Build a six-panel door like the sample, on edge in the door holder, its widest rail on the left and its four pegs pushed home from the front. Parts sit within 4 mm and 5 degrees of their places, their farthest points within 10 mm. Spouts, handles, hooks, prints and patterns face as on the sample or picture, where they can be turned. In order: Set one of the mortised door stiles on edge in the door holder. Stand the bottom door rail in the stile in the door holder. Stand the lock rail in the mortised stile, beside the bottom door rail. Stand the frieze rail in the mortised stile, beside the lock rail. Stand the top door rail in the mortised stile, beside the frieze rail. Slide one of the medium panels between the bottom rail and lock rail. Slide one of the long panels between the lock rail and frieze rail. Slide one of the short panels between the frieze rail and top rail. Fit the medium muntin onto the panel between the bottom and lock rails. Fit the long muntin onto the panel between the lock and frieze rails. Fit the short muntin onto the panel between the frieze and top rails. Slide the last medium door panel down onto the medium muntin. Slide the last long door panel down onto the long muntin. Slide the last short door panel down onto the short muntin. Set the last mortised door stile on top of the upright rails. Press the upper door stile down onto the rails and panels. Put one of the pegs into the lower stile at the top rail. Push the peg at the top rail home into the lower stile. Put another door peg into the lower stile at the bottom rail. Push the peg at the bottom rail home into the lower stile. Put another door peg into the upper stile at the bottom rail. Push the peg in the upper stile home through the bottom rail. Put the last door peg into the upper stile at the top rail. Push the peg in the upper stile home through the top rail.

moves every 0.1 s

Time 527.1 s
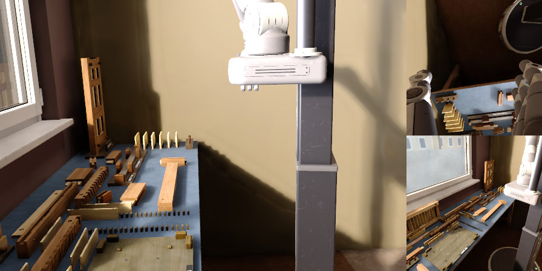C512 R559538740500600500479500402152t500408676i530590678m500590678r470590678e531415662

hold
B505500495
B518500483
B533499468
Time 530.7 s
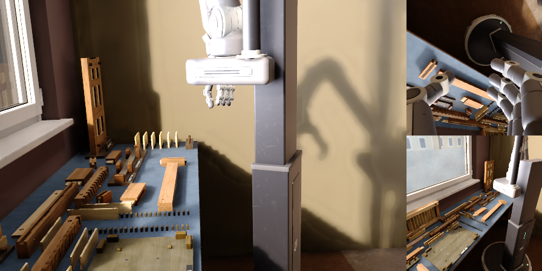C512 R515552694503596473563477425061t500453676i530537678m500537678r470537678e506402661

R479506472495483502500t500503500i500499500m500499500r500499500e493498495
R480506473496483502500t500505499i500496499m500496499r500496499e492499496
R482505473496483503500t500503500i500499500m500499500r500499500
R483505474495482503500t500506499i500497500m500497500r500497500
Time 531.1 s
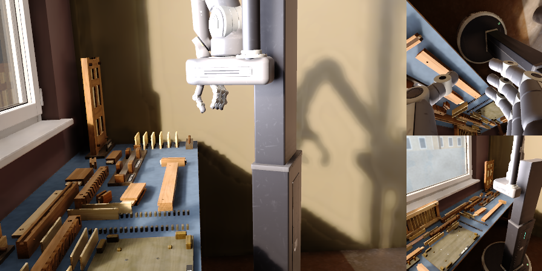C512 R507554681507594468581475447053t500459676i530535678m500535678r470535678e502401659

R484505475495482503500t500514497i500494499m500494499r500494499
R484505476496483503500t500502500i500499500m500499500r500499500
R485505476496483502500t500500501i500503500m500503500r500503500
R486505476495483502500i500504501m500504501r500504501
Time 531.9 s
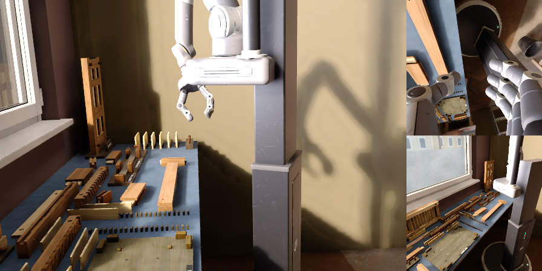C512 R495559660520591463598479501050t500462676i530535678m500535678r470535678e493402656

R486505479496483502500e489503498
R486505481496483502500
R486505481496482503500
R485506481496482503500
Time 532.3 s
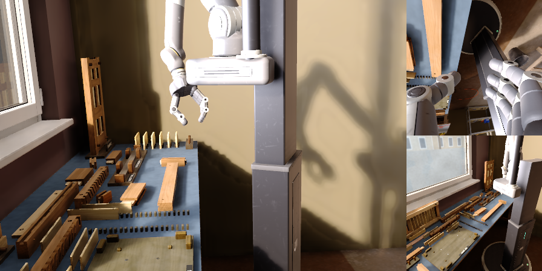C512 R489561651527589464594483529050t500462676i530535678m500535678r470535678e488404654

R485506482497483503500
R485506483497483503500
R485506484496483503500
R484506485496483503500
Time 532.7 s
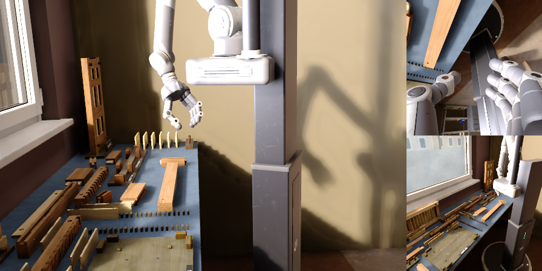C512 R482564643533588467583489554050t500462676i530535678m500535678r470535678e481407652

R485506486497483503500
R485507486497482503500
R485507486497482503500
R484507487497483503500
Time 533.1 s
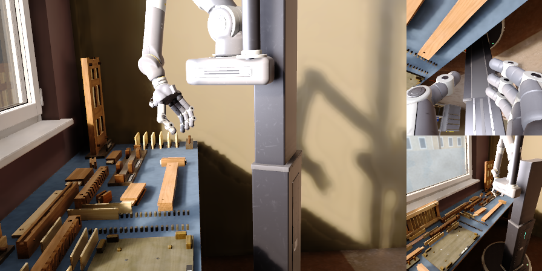C512 R476567637538589473565496576050t500462676i530535678m500535678r470535678e474409649

R484507488497483503500e488507497
R484507488496483503500
R484507488496483503500
R484507487497482504500
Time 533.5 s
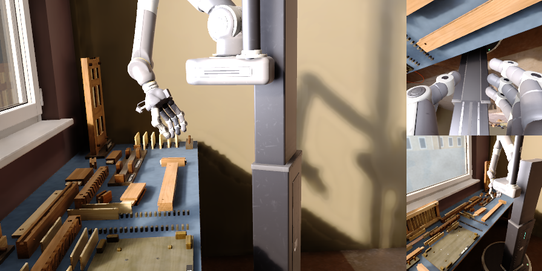C512 R469570631541589478543503590050t500462676i530535678m500535678r470535678e467413647

R482507486497482504500
R481507486497483503500
R481508486497483503500
R480508486497483504500
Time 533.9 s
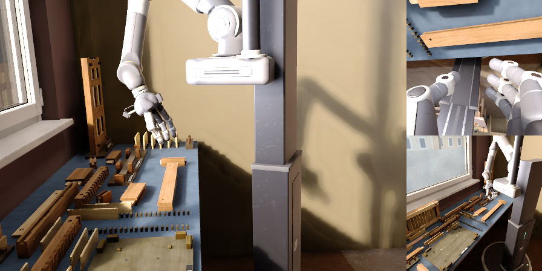C512 R461574625541590485516509598050t500462676i530535678m500535678r470535678e461416642

R478508485497483504500
R477508485497483504500
R476508485497482504500
R475509485498482505500
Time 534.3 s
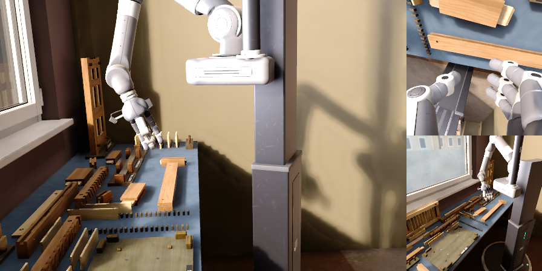C512 R450578618539592492488514598050t500462676i530535678m500535678r470535678e454420636

R474509485498483505500e488509490
R473509484497483504500
R472510484497483504500
R471510483497483505500
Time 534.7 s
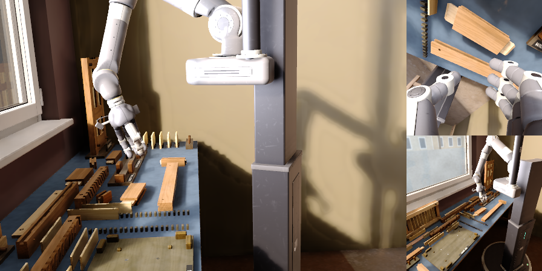C512 R438582611535594498461517591050t500462676i530535678m500535678r470535678e448425631

R471509482497483505500
R473509484497484505500
R484505491498490503500
hold
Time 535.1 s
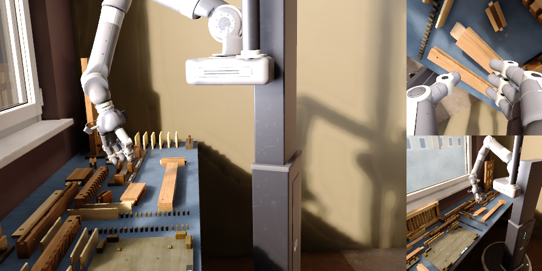C512 R429585605531595500444518581050t500462676i530535678m500535678r470535678e444430627

R500500500500500501500
hold
R498501499500499501500
R487504492499493502500
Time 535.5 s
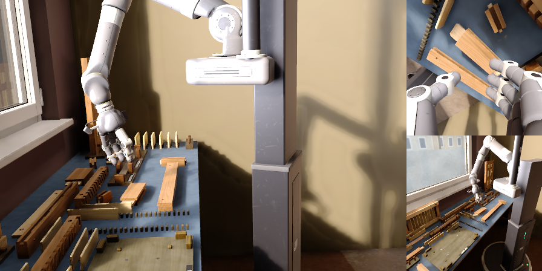C512 R428585604529596501442517580050t500462676i530535678m500535678r470535678e444430626

R475507484498486504500
R469509479498483505500
R468509478498482505500
R468509478497483505500
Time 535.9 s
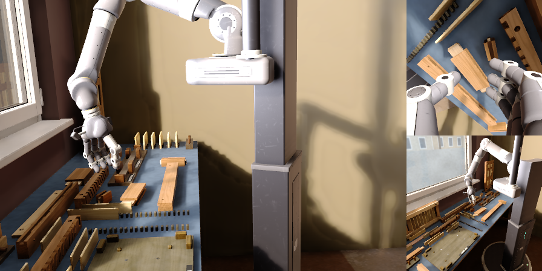C512 R414589595522597504422515561050t500462676i530535678m500535678r470535678e440435620

R467509477497483506500e491515489
R467509475498483507500e491515488
R467508474498483506500e491515486
R466508473497483506500
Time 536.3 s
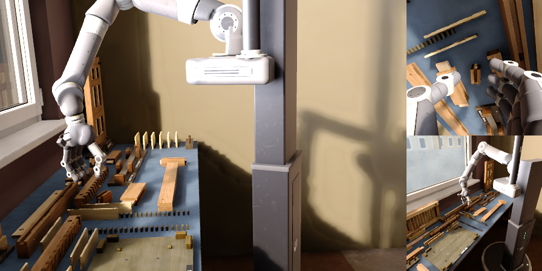C512 R399593583513599504408510537050t500462676i530535678m500535678r470535678e435442614

R464508473497483507500
R464508472498483507500
R465508471498483507500
R467507472498484507500
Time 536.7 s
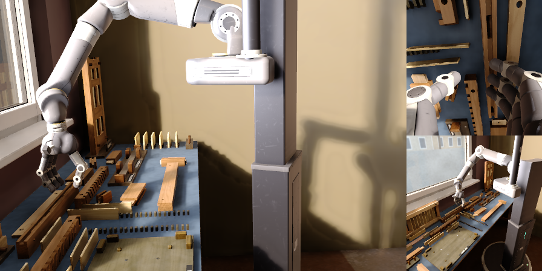C512 R383597569503600502401502511050t500462676i530535678m500535678r470535678e432451607

R471506475498487506500
R478505482498490504500
R486503489499493503500
R493501495
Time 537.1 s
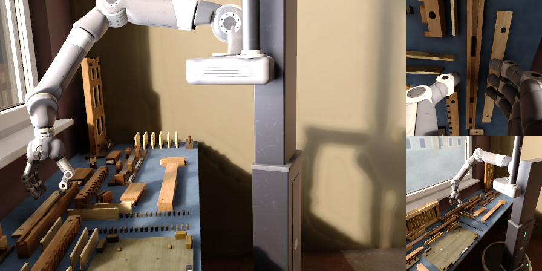C512 R375599562497600501400497497050t500462676i530535678m500535678r470535678e430457602

hold
R500500500499500501500
hold
hold
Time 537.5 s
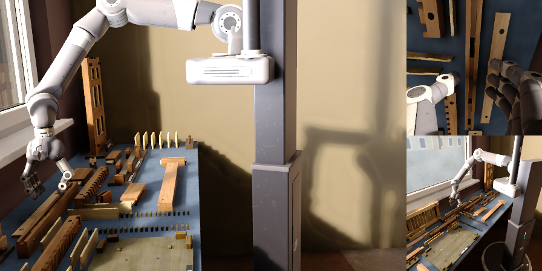C512 R374599562496600500400496497050t500462676i530535678m500535678r470535678e430457602

R503506499t500504500i500495500m500495500r500495500
R504514497t500505500
R503520497t500505500i500495500m500495500r500495500e497517497
R501521499t500506499i500497499m500497499r500497499e497519498
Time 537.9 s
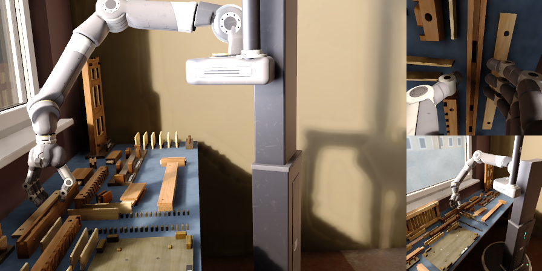C512 R376606561497600500400497497040t500467676i530530678m500530678r470530678e430461601

R501520501t500502500i500499500m500499500r500499500e498517499
R500516501
R500514500
R500512500
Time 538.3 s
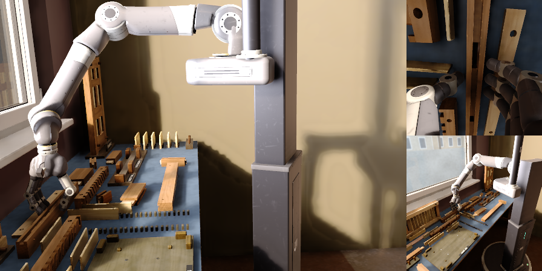C512 R376613561497600500400497497038t500468676i530530678m500530678r470530678e429468600

hold
R500501500
hold
hold
Rt500504500i500496500m500496500r500496500
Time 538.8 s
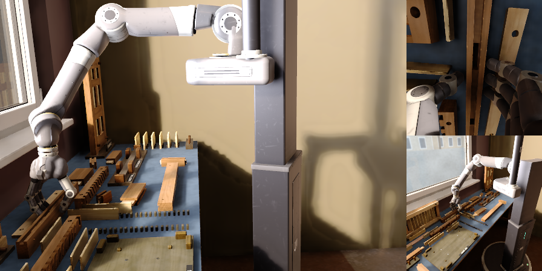C512 R376614561496600500400496497039t500468676i530530678m500530678r470530678e429470600

Rt500512500i500488500m500488500r500488500
Rt500512500i500488500m500488500r500488500
Rt500512500i500488500m500488500r500488500
Rt500505497i500499498m500499498r500499498
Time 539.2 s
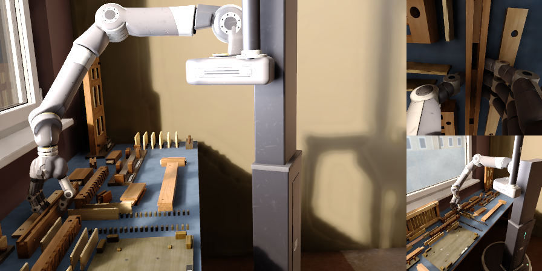C512 R375614561496600500400496497026t500474677i530522679m500523679r470523680e429469600

Rt500514493i500495496m500495496r500495496
Rt500523489i500490495m500490495r500490495
Ri500489496m500489496r500489496
Rt500522491i500487496m500487496r500487496
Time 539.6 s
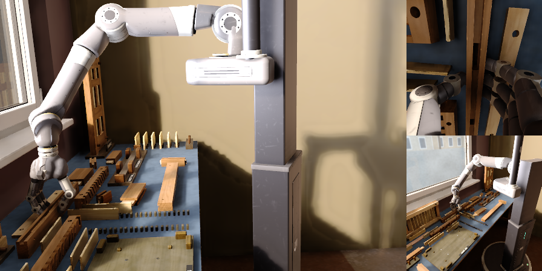C512 R376614561497600500400496497024t500476675i530523678m500523678r470524678e429470600

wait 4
R500498501
hold
hold
hold
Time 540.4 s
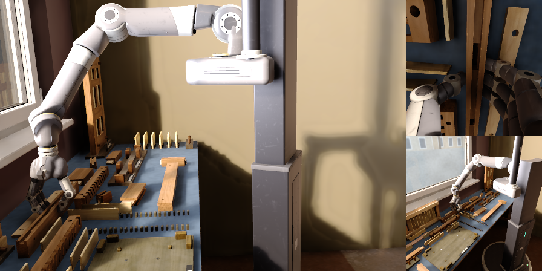C512 R376614561496600500400496497024t500476675i530523678m500523678r470523678e429470600

R500491500
R500481500
R500469501
R502461504
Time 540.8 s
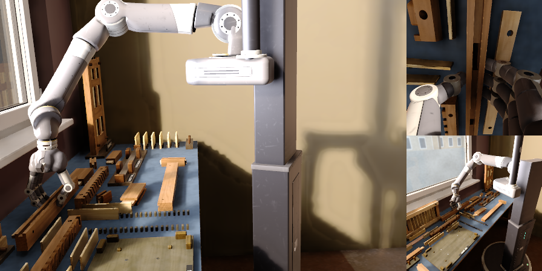C512 R376607561496600500400496497024t500476675i530523678m500523678r470523678e430463601

R505462518
R510469533
R512478543e510475532
R513485547e511480534
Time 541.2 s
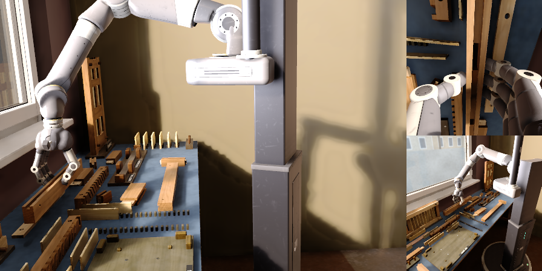C512 R379593574496600500400496497024t500476675i530523678m500523678r470523678e433448611

R514489548e512483534
R513489548e513485533
R514490548e514486531
R514492549e514488529
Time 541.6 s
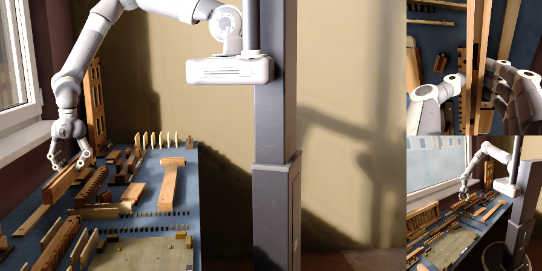C512 R384589596496600499400496497024t500476675i530523678m500523678r470523678e439441626

R513493548e515491529
R514494549e516493530
R514494549e517494529
R514494549e518495529
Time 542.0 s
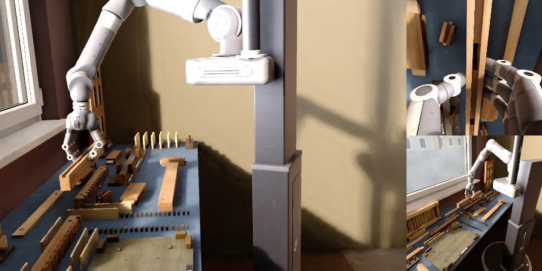C512 R389586618496600499400496497024t500476675i530523678m500523678r470523678e446437640

R514495548e518497528
R513495548e519498528
R513496548501501500500e520499527
R514496549e520501526
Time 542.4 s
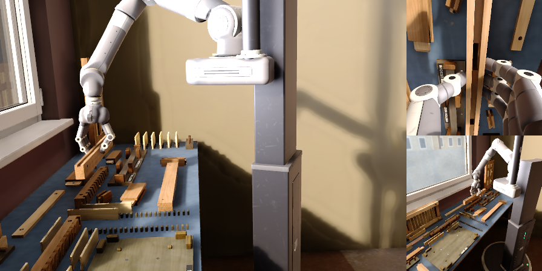C512 R395585640496600500400496498024t500476675i530523678m500523678r470523678e454436653

R514497549e521502525
R514498549
R514498549
R513498549
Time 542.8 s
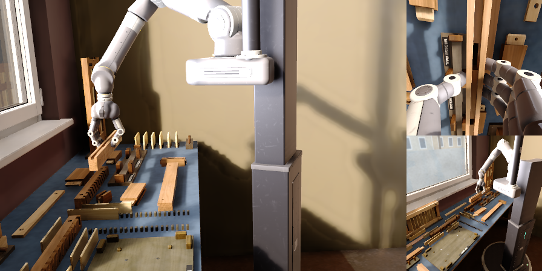C512 R400584662496600500400496498024t500476675i530523678m500523678r470523678e464437664

R514499548
R514500548
R514501549
R514503549
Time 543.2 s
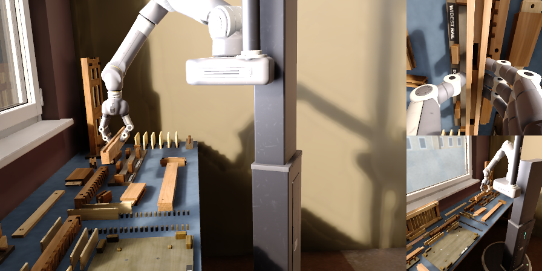C512 R406584684496600500400496498024t500476675i530523678m500523678r470523678e473441674

R513504548e519518520
R513506547e517520518
R512512540
R509518530
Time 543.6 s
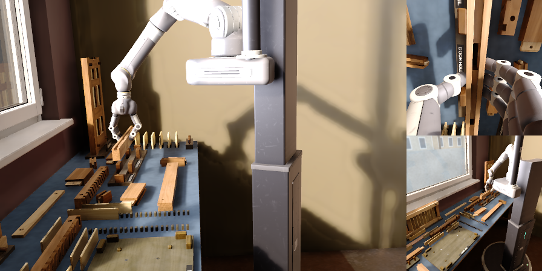C512 R411588705496600500400496498024t500476675i530523678m500523678r470523678e480450682

R504518516
R501515506
R500508501
hold
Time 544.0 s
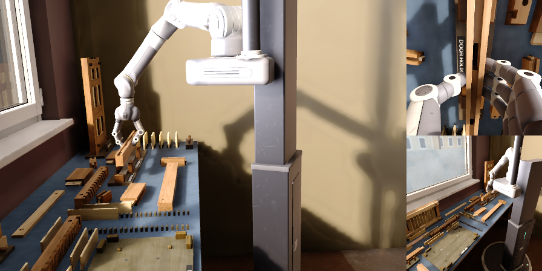C512 R412596709496600500400496498024t500476675i530523678m500523678r470523678e479457683

hold
R500503498
R499508497500501502500
R499510497
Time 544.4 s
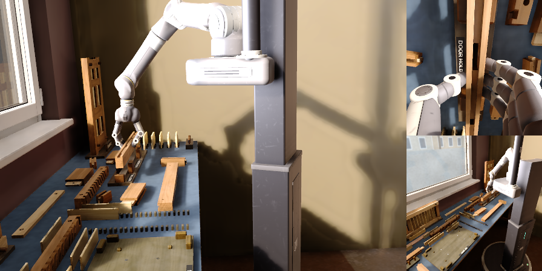C512 R412598709495600500400495499024t500476675i530523678m500523678r470523678e479458683

R500510499
R500510499
R500509500
R500510500
